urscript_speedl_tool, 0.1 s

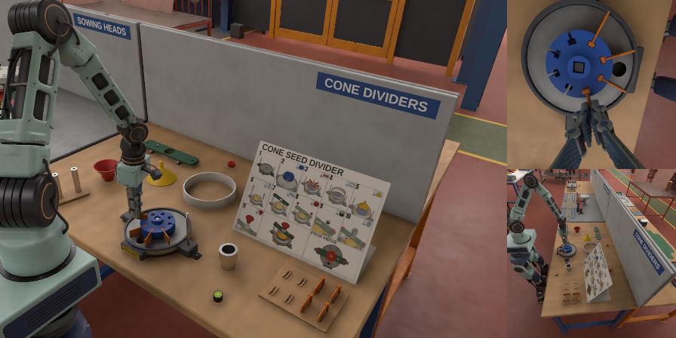R -323 779 1016, -7 100 1, -22 0 -98, 2. Base. Camera 1714, 3 52 86, 100 -5 0

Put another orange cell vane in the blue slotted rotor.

speedl(in_tool([-0.009, -0.006, 0.065, 0.05, 0.09, 0.01]), a=5)
rq_move(255)
set_base([0.000, 0.000, 0.00])
